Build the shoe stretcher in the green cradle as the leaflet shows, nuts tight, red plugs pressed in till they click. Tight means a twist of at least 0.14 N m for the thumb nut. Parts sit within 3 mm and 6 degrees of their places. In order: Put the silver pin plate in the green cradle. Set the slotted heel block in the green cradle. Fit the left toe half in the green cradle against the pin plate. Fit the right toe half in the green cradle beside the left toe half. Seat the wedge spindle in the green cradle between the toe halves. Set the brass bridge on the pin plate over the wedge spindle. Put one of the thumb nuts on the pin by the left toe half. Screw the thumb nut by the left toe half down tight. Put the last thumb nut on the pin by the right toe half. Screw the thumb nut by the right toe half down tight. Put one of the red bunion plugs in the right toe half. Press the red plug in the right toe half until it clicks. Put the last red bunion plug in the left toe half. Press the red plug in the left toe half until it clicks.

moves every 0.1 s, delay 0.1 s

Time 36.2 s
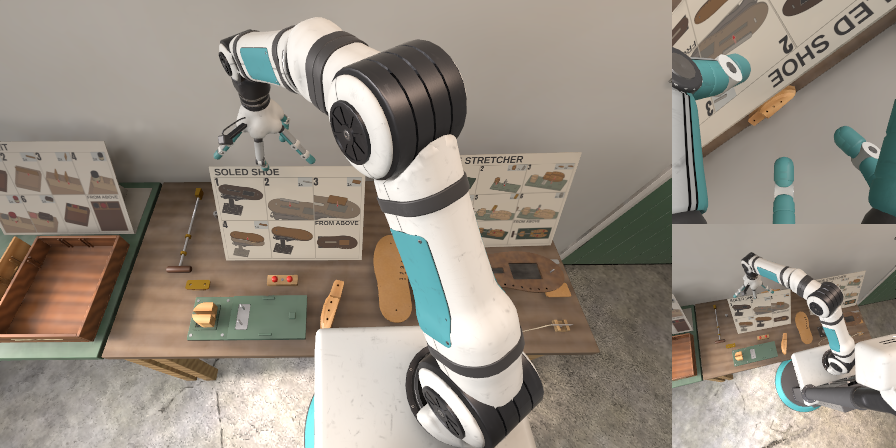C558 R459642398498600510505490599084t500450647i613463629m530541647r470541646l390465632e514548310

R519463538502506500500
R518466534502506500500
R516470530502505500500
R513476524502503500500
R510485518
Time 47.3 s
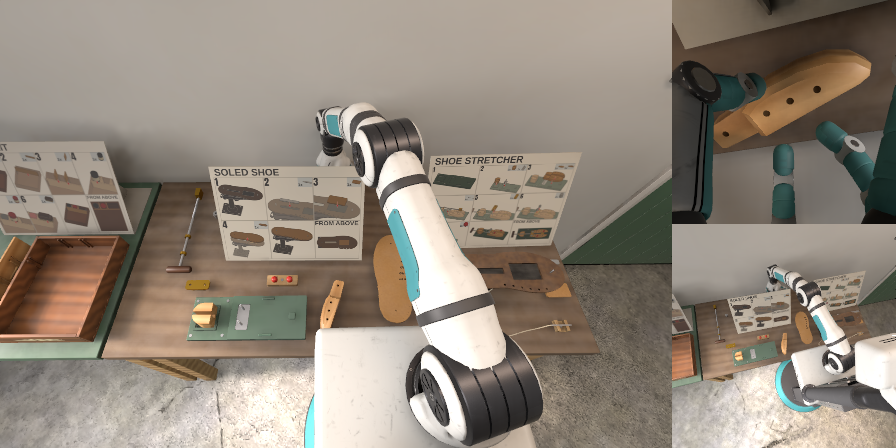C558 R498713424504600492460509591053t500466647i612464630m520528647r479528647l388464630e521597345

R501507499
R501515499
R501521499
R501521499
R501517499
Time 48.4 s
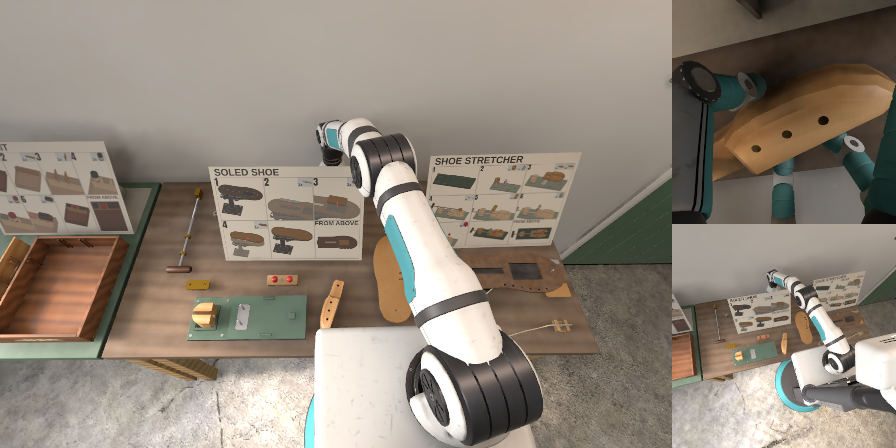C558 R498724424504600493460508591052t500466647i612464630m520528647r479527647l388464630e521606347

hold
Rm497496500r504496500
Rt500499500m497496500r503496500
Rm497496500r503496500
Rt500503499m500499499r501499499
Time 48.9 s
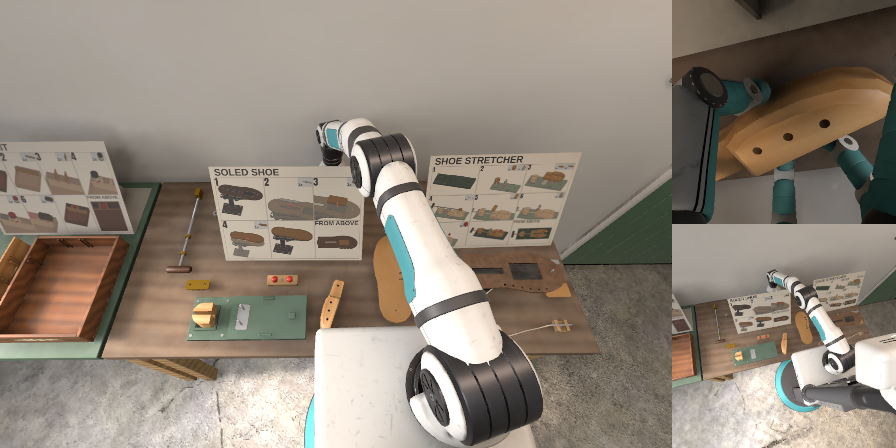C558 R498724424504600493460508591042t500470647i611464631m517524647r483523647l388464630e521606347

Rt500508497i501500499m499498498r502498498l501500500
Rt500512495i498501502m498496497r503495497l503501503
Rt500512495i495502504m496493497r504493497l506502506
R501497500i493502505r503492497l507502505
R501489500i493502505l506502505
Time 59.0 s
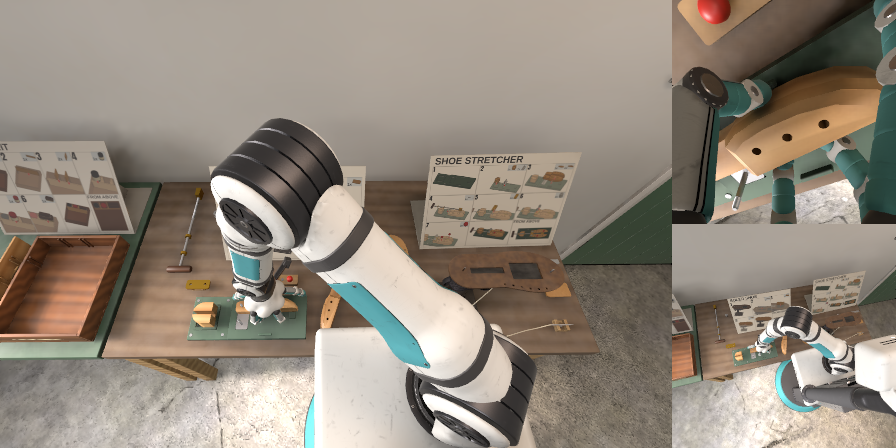C557 R455719322496600508508509401038t500471647i589471645m516521646r484521647l405470643e487561299

R501499500
hold
hold
R501499499t500506498m500496499r500496499
Rt500499500m500499500r500499500
Rm500501500r500501500
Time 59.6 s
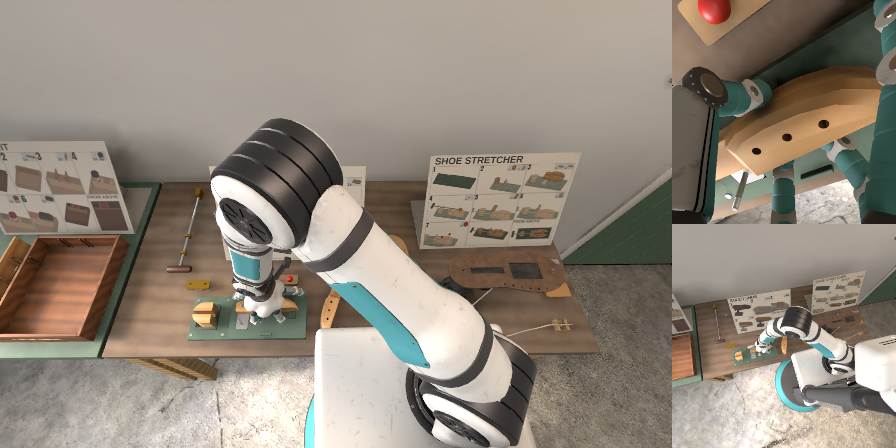C557 R455719322497600508508508401039t500471647i589471645m516522646r484521647l405470643e487561299

Rm501501500r499501500
Rt500500499
Rt500499500m501501500r499501500
Rt500496500m503503500r497503500
Rt500496500
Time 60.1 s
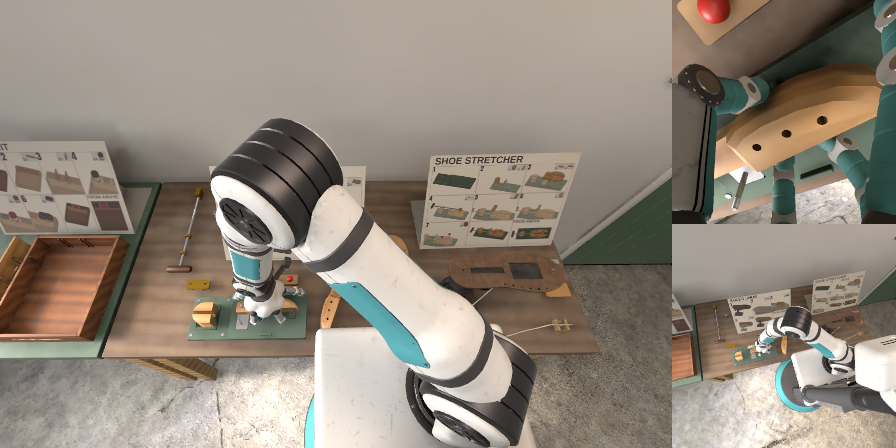C557 R455719322497600508508508401043t500469647i589471645m517523646r483523647l405470643e487561299

Rt500498500i505498497m502503500r497504500l496499497
Ri513496492m501502500l491497493
R501493500i515495491m501502500l487495490
R501483500i515495490l488496491
R502475499500502500500i512496491l491497493
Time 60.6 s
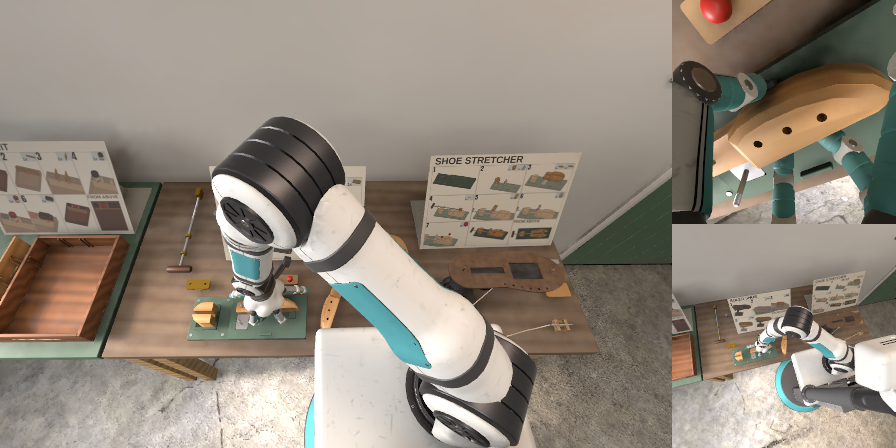C558 R455717322497600508508508401051t500466647i602467638m519527646r480527647l395466636e488560299

R505473498500505500500i508498493l494498495
R511475498501513500500t500499500m501501500r500501500
R518480498501523499500i502499498
R522486498501531499500i504499496
R525490498502535499500i504499496
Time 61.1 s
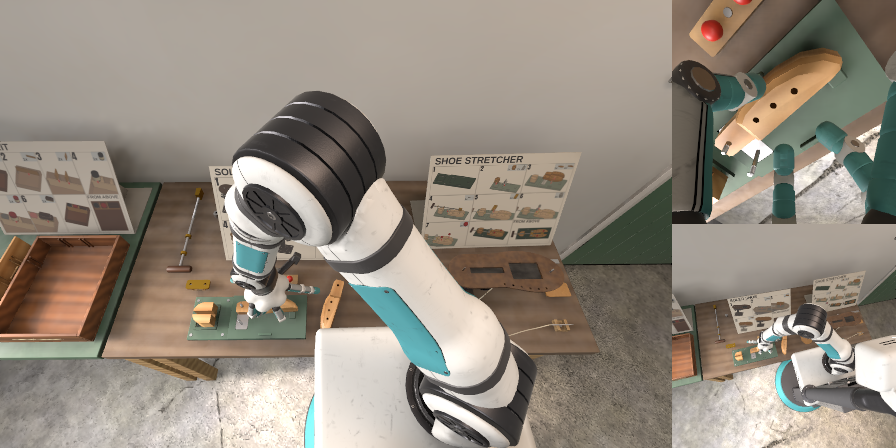C557 R460705322499600510483509402053t500465647i609464632m520528646r480528647l388464630e495550295

R527494498502536499500i503499497
R527496497501536498500
R526497497501536498500i502499498
R526498498501536498500i503499497
R527500498501535498500i503499497
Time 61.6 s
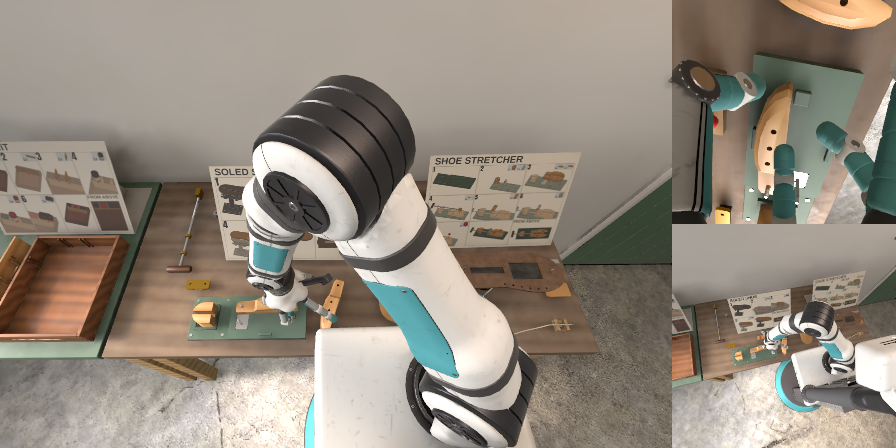C557 R474703321509599510426513434053t500465647i610464631m520528646r480528647l387464630e500546294

R528501498500535498500
R527503498500536498500
R527505498500536498500
R525509498500533498500
R521515498499528499500
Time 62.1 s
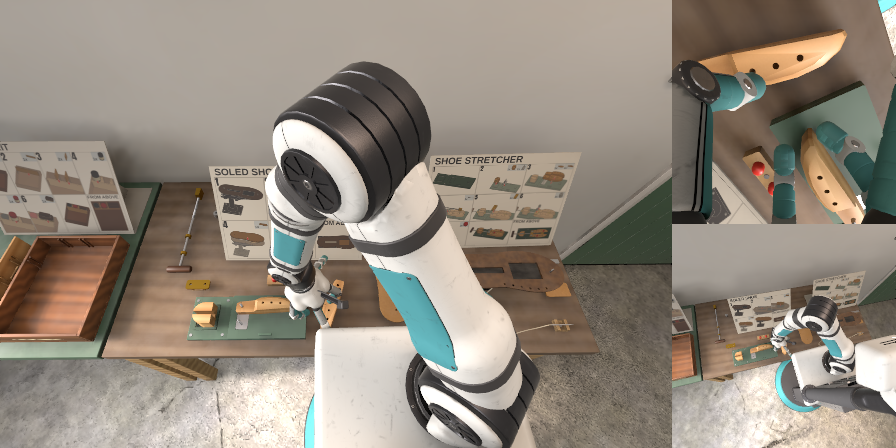C557 R489705320516599502402516494053t500465647i611464631m521528646r480528647l387464630e504546298

R515517498499520499500
R509515499500510499500
R503510499
hold
hold
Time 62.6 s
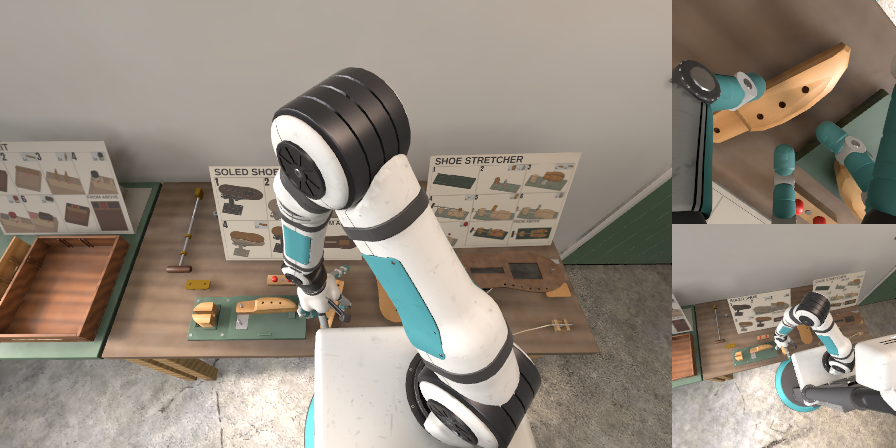C558 R494712319517598497403518518053t500465647i611464631m521528646r480528647l387464630e501551305

hold
R501507500
R501515500
R501520500
R501521499
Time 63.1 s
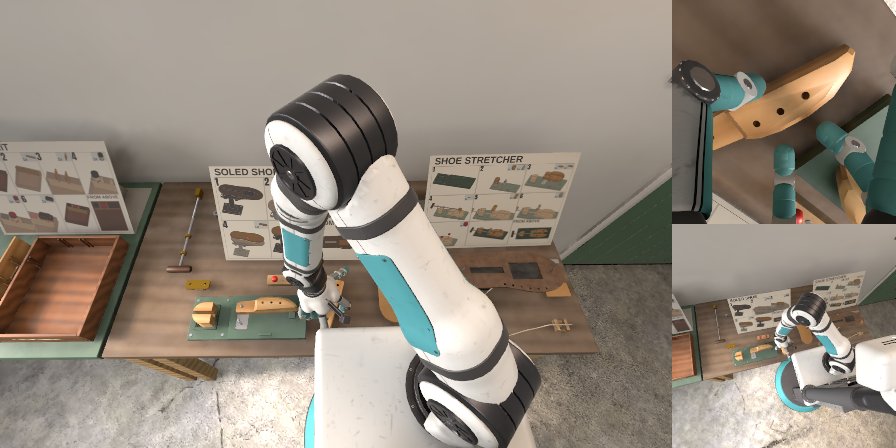C557 R494716320517598497403518518053t500465647i611464631m521528646r480528647l387464630e499554307

R501517499
R501511499
R501505499
hold
hold
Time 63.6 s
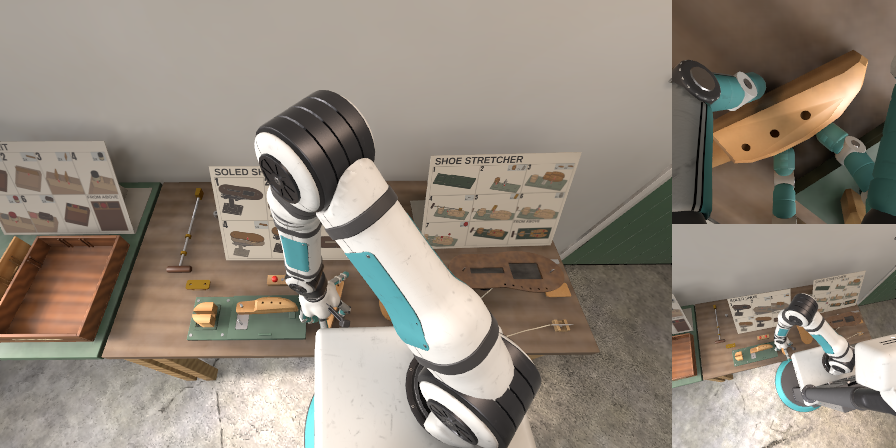C558 R494723319517598497403518518053t500465647i611464631m520528646r480528647l387464630e495561310

Rt500502500i502499498m499499500r502498500
Rt500506500m497496500r503495500
Rr503495500
Rt500506500i501500499m497496500r503495500
Rt500506500m497496500r504495500
Rt500500499m497496500r504495499
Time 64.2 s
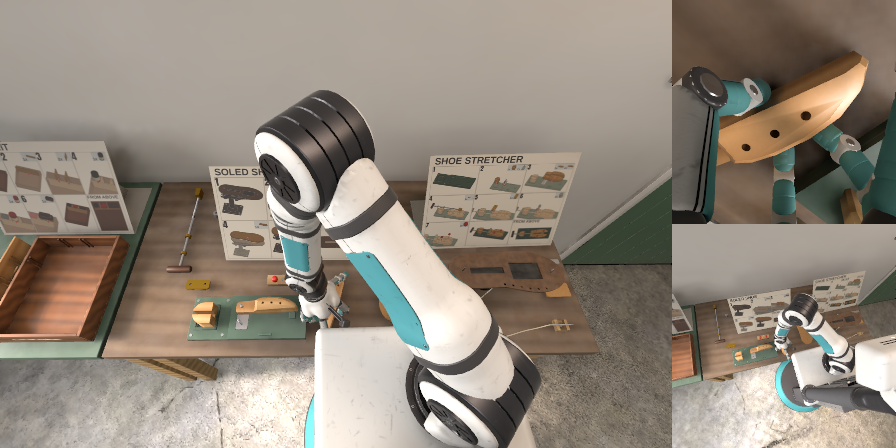C558 R494723319517598497403518518042t500471647i612463630m518524646r483523647l387464630e495561310

Rm497496500r501499499
Rt500506498i501500499m499498499r503496498
Rt500512496i499500501m498497498r503494497l503501502
Rt500515495i495501504m497495497r505492496l506502505
R501498500t500512495i493502506m497493497r504491496l506502505
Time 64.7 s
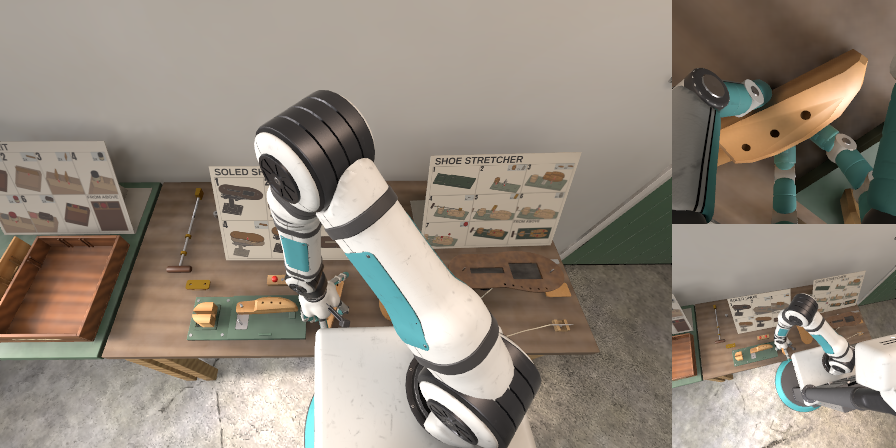C558 R494723319517598497403518518039t500472647i610464632m516523646r485522647l389464631e495561310

R501490500i493502506l506502505
R501482499i494502505r503490496l506502505
R501481499l506502505
R501485499i497501502l506502504
R501491499m498492497l506502504
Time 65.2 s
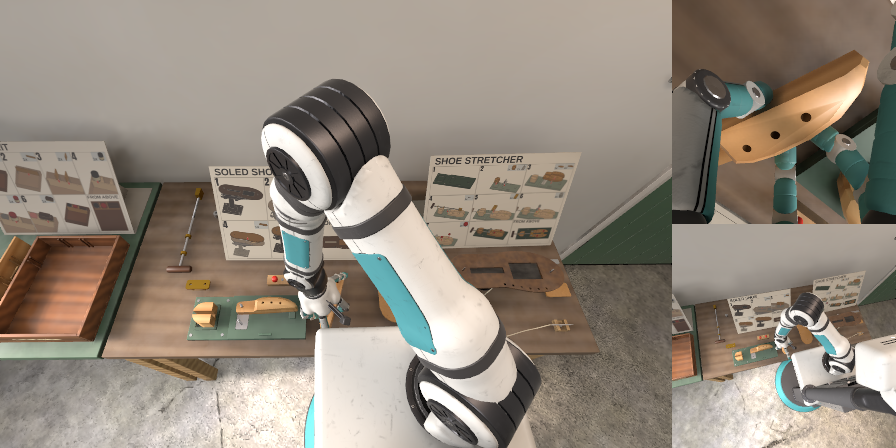C557 R494717320517598497403517518038t500473647i602467639m515523646r485522647l398467638e498556308

R501496499
Ri498501502r502490496l506502503
Ri496501502
R501498499i497501502l505501503
R501490499i501500500r502489496l505501502
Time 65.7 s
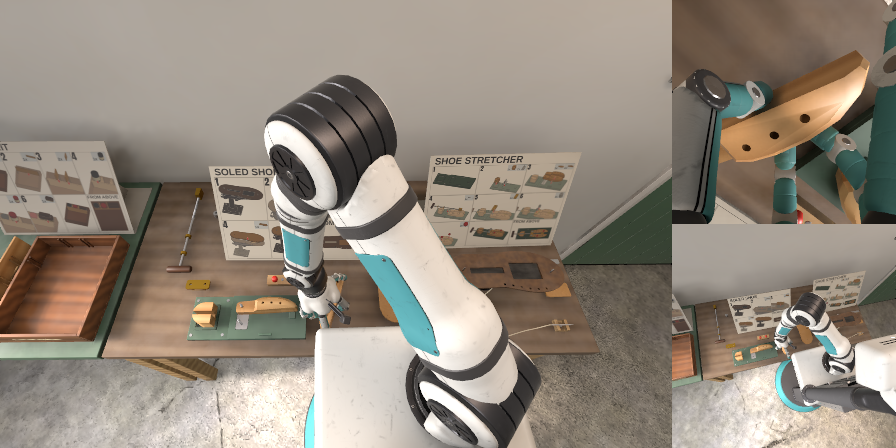C558 R494716319517598497403518517038t500473647i597468642m516522646r485522647l406470643e499554307

R501479500
R501466500
R501458499i501500499l502501501
R501457499i498501501
R500461499
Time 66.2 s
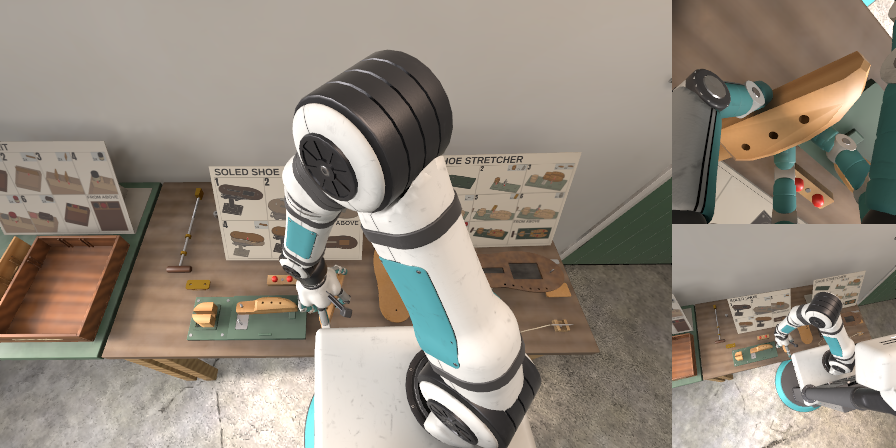C557 R494700319517599497403517518038t500473647i599468641m515522646r485522647l410470644e507544299

R500470499i496501502r501490496
R500478500
R501488500i496501502m499492496
Ri496501502
hold
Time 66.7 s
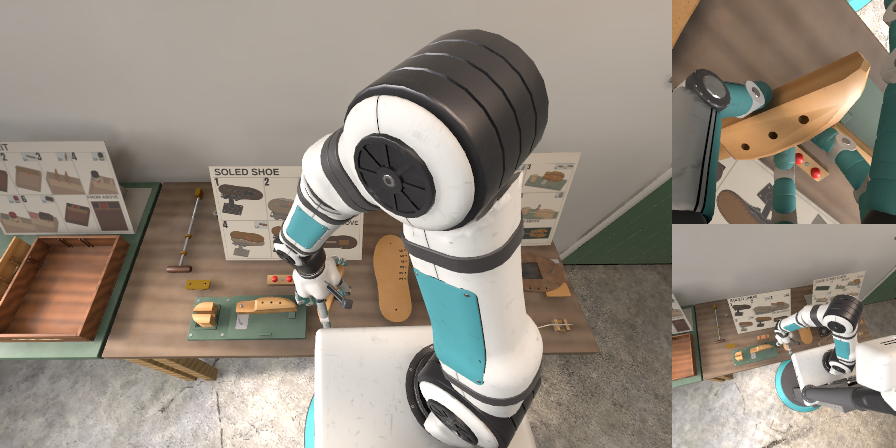C557 R494689319517598497403517518038t500473647i594469643m515522646r485521647l411471645e517536290

R501499500
Ri497501501m500492498
hold
hold
R501499500
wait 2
Rr500490496
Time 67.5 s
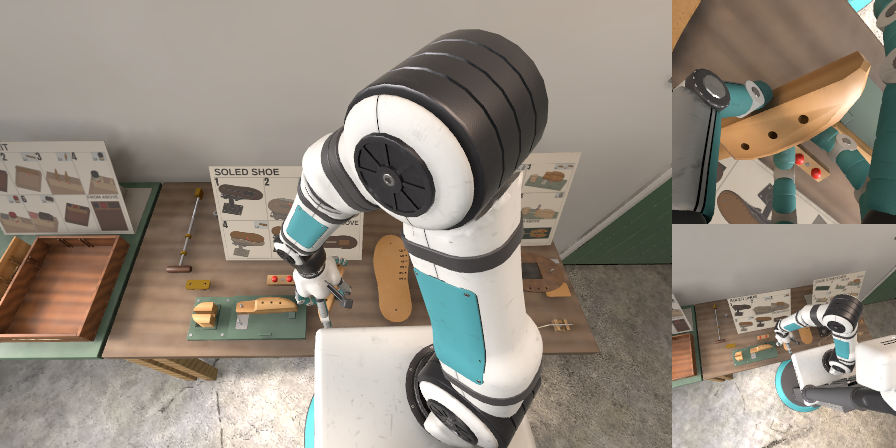C557 R494689320517598497403518518038t500472647i589471645m516522646r485521647l411471645e517536290

hold
B500501500
B499503500
B499507500
B498511500
B497514500
B497517500
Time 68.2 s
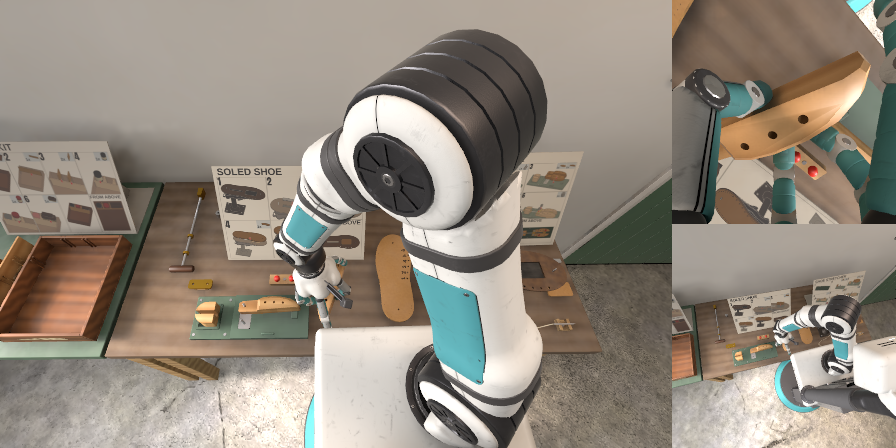C558 R493689320517598497403518517038t500472647i589471645m516522646r485521646l411471645e517536290

B496521500
B495525499
B495528499
B495531500
Rm501492498r499490497 B494534500
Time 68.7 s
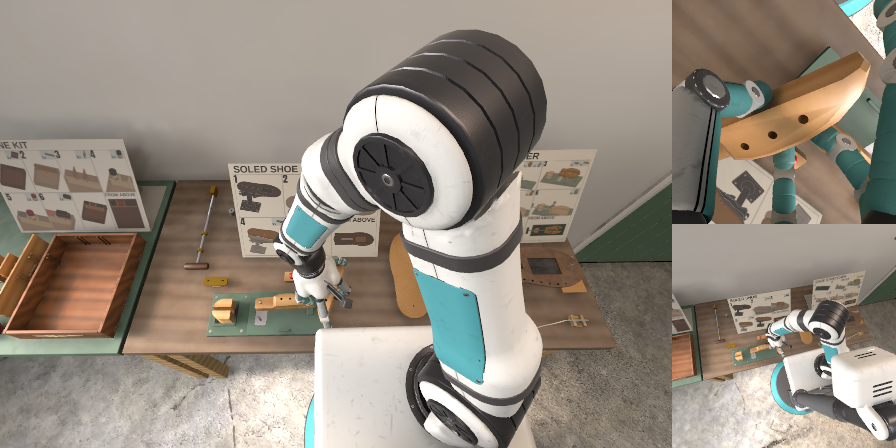C557 R493689320517598497403518518038t500472647i589471645m516522646r485521646l411471645e517536290

B493537500
B492539500
B492542499
B492545499
B491547500
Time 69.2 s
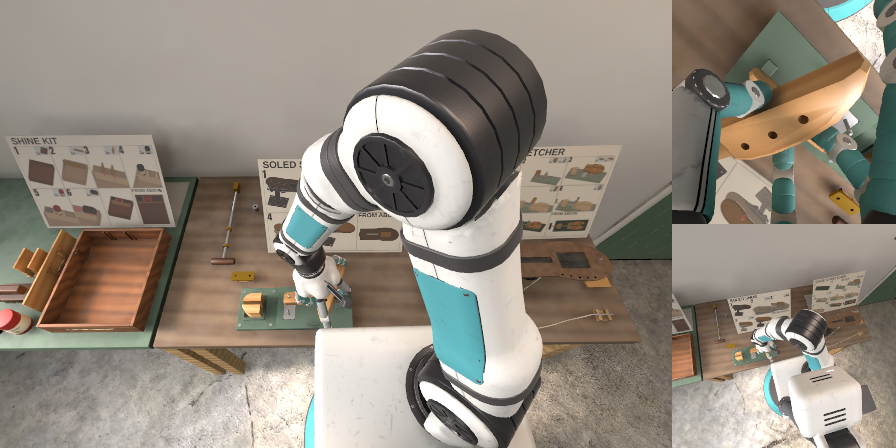C557 R494689320517598497403518518038t500472647i589471645m516522646r484521647l411471645e517536290

B491549500
B491552499
B490554499
B489555500
B489556500
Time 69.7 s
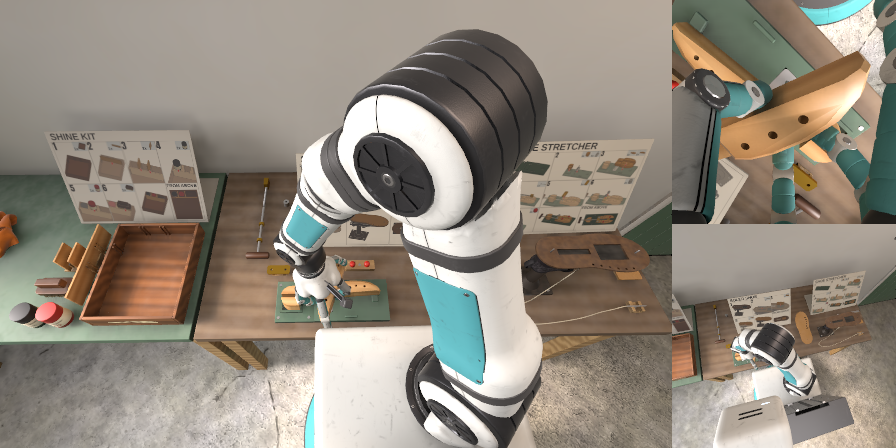C558 R494689320517598497403518518038t500472647i589471645m516522646r484521647l411471645e517536290

B490557499
B490558499
B489559499
B489559500
R501499499 B489559500
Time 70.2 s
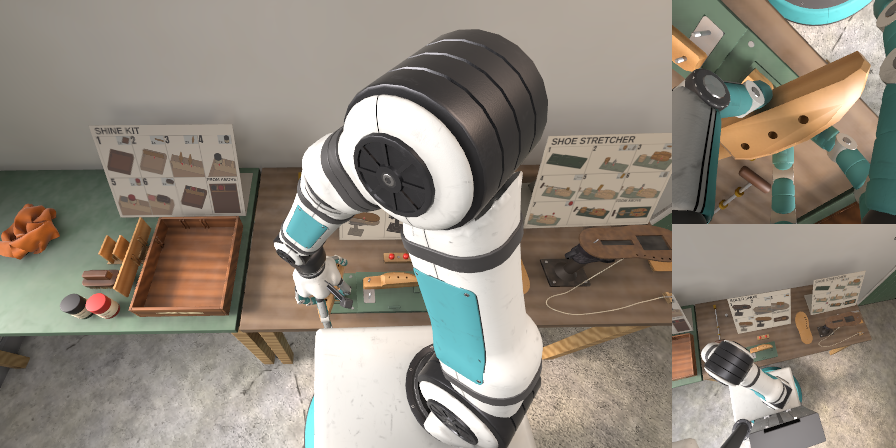C558 R494689320517598497403518518038t500472647i589471645m516522646r484521647l411471645e517536290

B489560499
B489560499
B489559500
B489558500
B489558499
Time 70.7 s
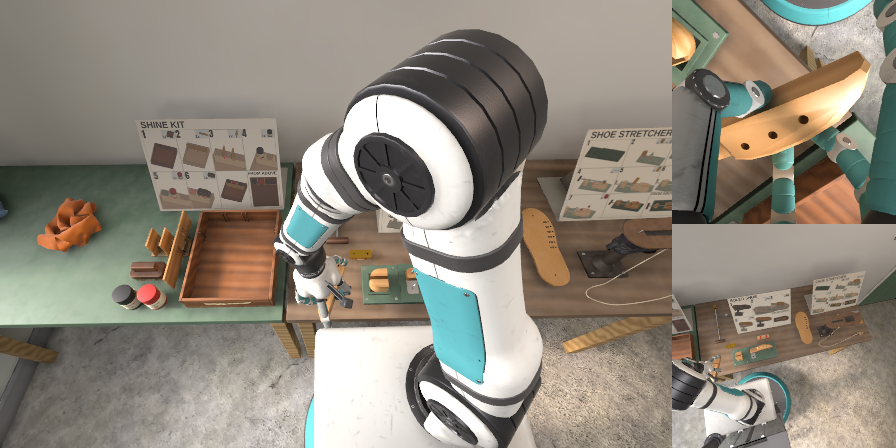C557 R494689320517598497403518518038t500472647i589471645m516522646r484521647l411471645e517536290

B489557499
B490555499
B490554500
B490552500
B491550499
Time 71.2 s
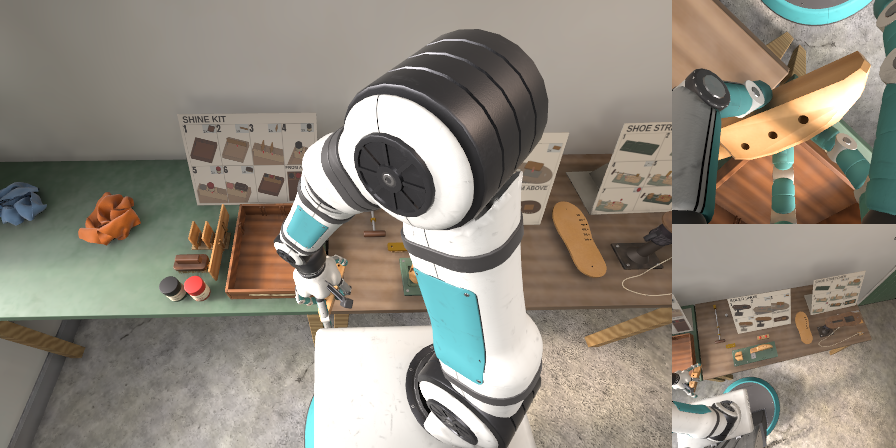C557 R494689320517598497403518518038t500472647i589471645m516522646r484521647l411471645e515536290

B491548499
B491546500
B492544500
B493542500
Rt500512495r501491497 B493539499
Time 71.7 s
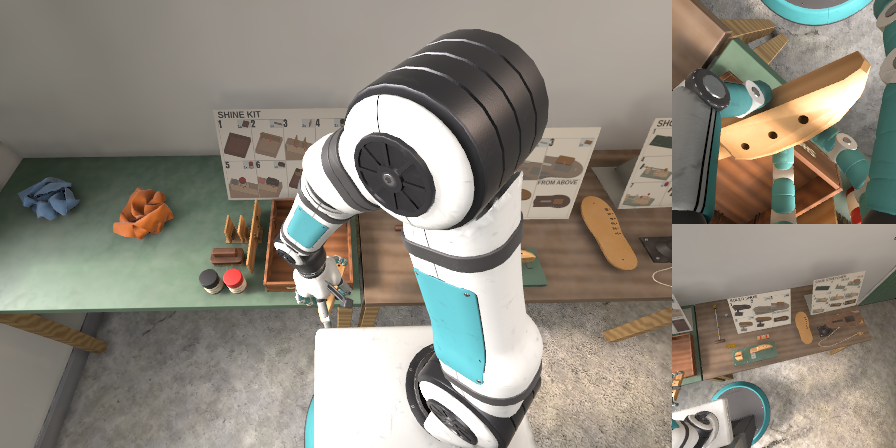C557 R494689320517598497403518518038t500472647i589471645m516522646r484521647l411471645e517536290

B493535499
B494532500
B495529500
B495526500
B496523500
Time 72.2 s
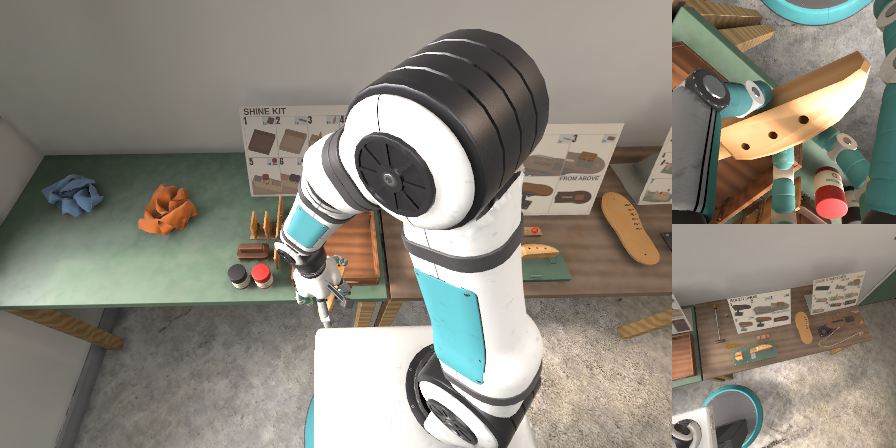C557 R494689320517598497403518518038t500472647i589471645m516522646r484521647l411471645e518536290

B496520500
B497516500
B498512500
B499509500
B499505499
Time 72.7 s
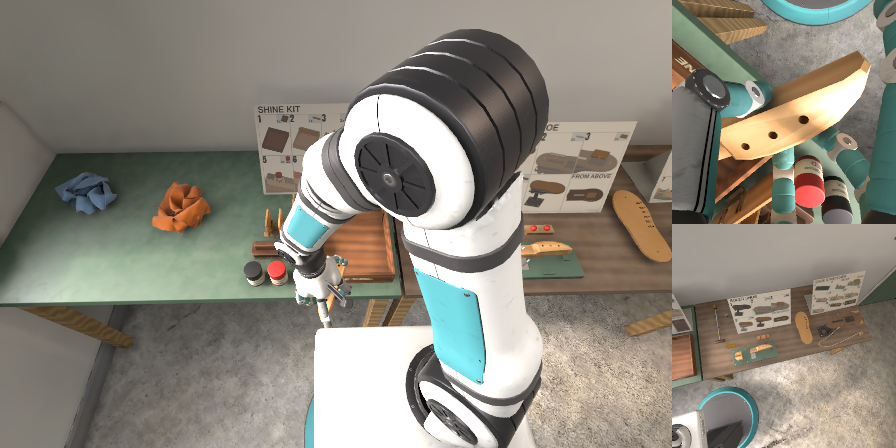C557 R494689320517598497403518518038t500472647i589471645m516522646r484521647l411471645e518536290

hold
hold
hold
hold
R509500506500503500500
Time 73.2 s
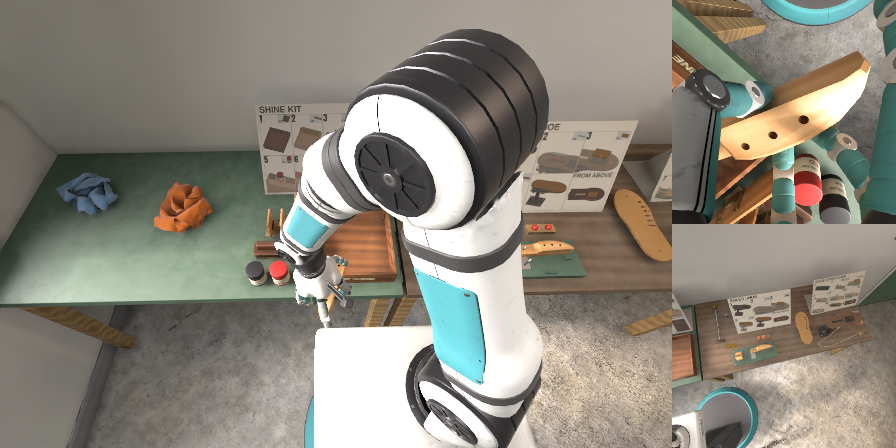C557 R494689320517598497403518518038t500472647i589471645m516522646r484521647l411471645e517536290

R519500514500507500500
R530500523500518500500
R537501529501529500500
R541502532501534500500
R542502532501535500500
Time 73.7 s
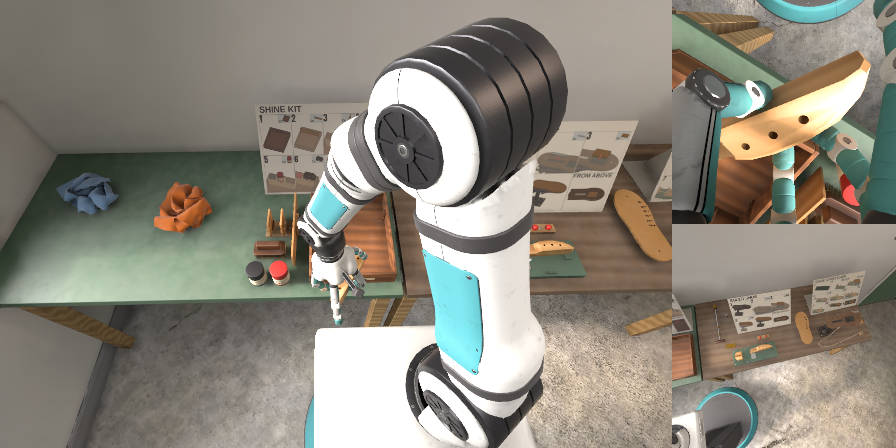C557 R505689329516598493411517542038t500472647i589471645m516522646r484521647l411471645e523537296

R543501532501536499500
R543501532501537499500
R543501532501536499500
R543501532501536499500m499492497
R542501533501536499500
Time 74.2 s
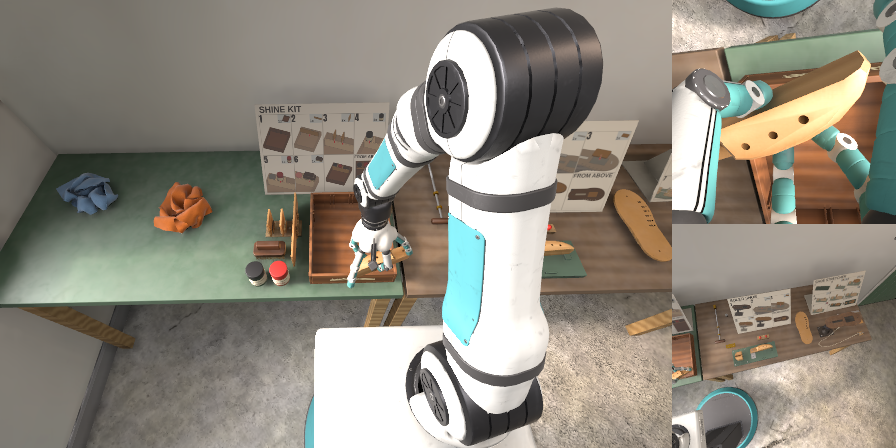C558 R527691346508599485456517588038t500472647i589471645m516522646r484521647l411471645e535540307

R542501532500536499500
R542501531500535499500
R542502529501534499500
R541502526501533499500
R541501522501532499500
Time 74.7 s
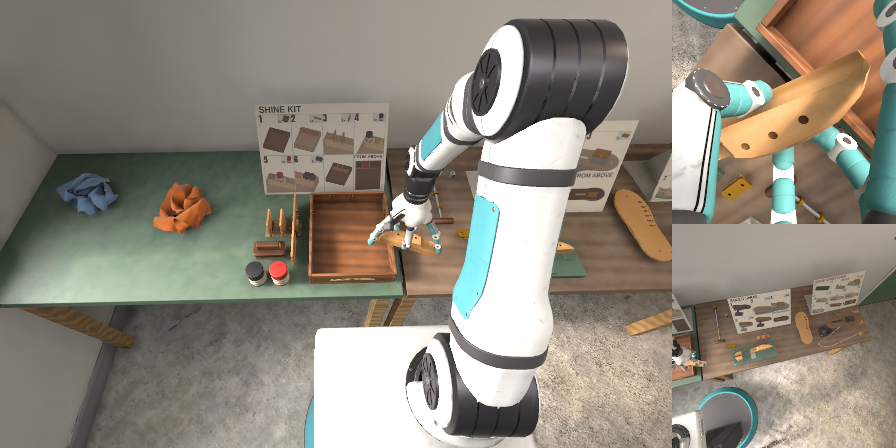C558 R549692363498598483520517596038t500472647i589471645m516522646r484521647l411471645e548546317

R541500518501530499500
R541501514500529499500
R544501511500531499500
R546502508500532500500
R546501504501531500500
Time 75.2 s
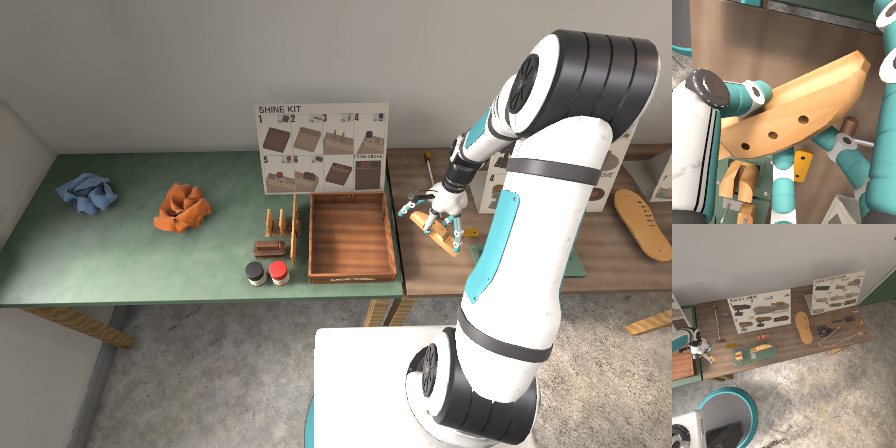C558 R571693373490599487570517569038t500472647i589471645m516522646r484521647l411471645e561551321

R545501499500530499500
R545501495500531499500
R546501491500532499500
R548501489500534499500
R550501486500535499500
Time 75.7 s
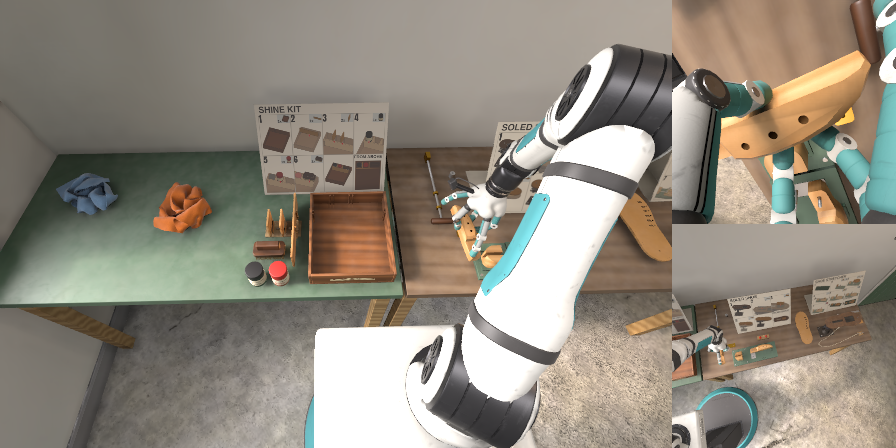C558 R595694373484599495597517518038t500472647i589471645m516522646r484521647l411471645e575554319

R550501485500535499500
R550501485500535500500
R550502485500536500500
R551502485499536499500
R550501485499536499500
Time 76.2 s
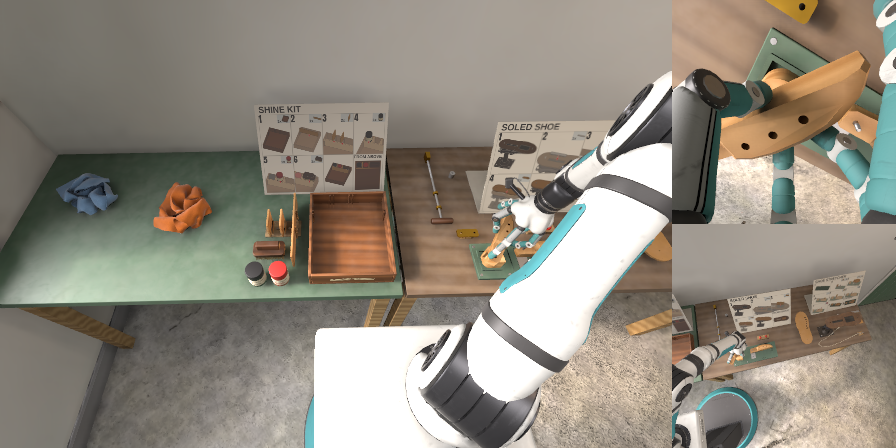C558 R622696366484599505587517454038t500472647i589471645m516522646r484521647l411471645e589557313

R549502485500536500500
R549503485500536500500
R548505485499535499500
R543508487499532499500
R536511489500528500500
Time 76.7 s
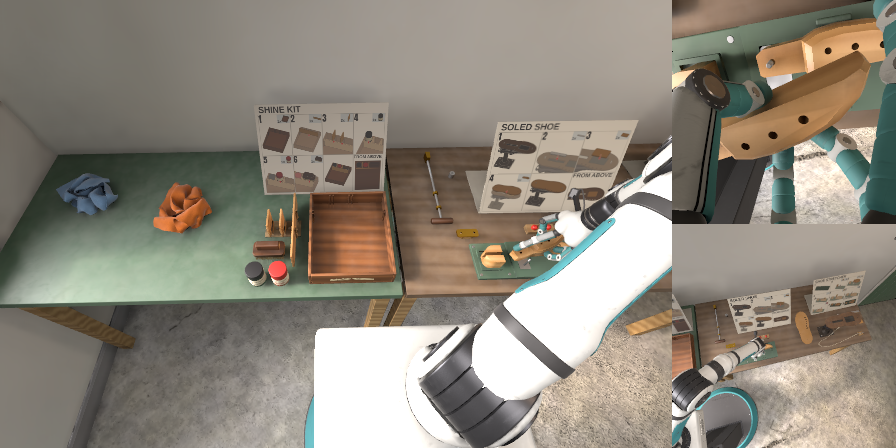C558 R649698359490599513540516409038t500472647i589471645m516522646r484521647l411471645e600562307

R527514491500520500500
R519515493500513499500
R509514496
R503511498500502499500
R500506499
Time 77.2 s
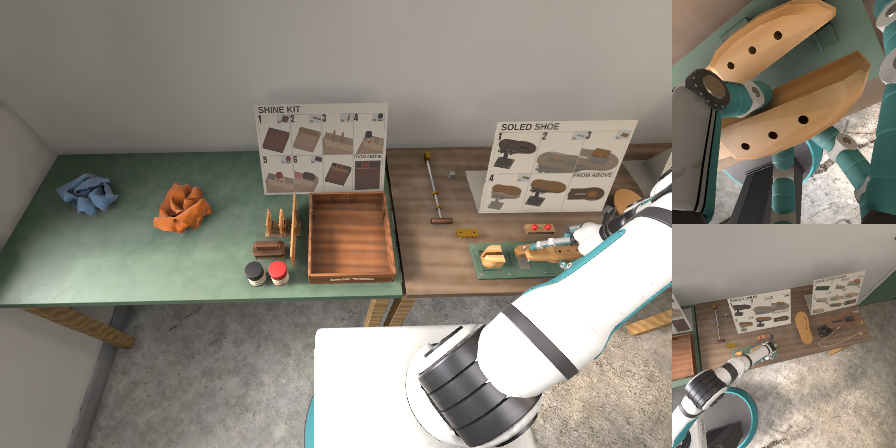C558 R663706355494599515508515401038t500472647i589471645m516522646r484521647l411471645e608571306

hold
R499499500
hold
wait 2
R498498499
R497498499
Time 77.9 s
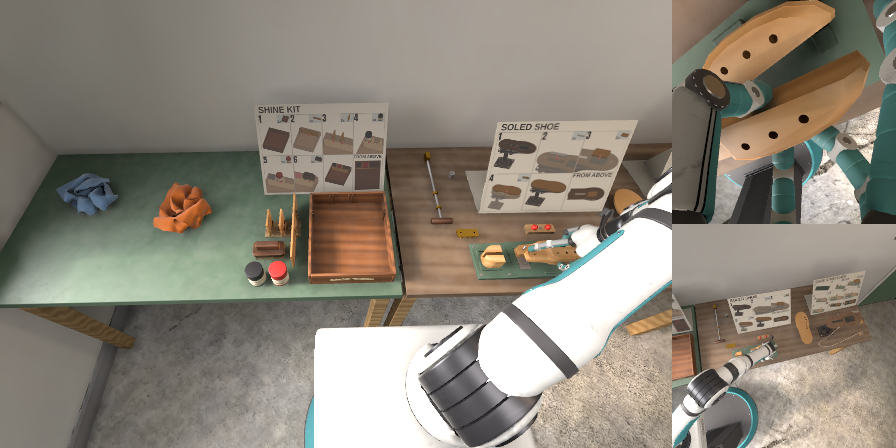C558 R663708355495599515507515401038t500472647i589471645m516522646r484521647l411471645e608572307

Rm498493497r502491497
hold
hold
R500499498500500501500
R500498497498499503500
R501498497498498503500
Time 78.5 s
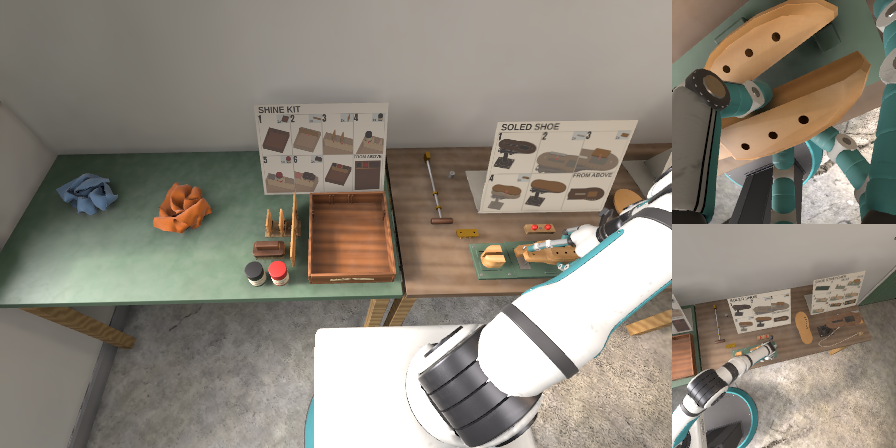C558 R663708355494599515507515401038t500472647i589471645m516522646r484521647l411471645e608572306

R500499498499499502500
R499502498
R499503499
R499503500
R499503500
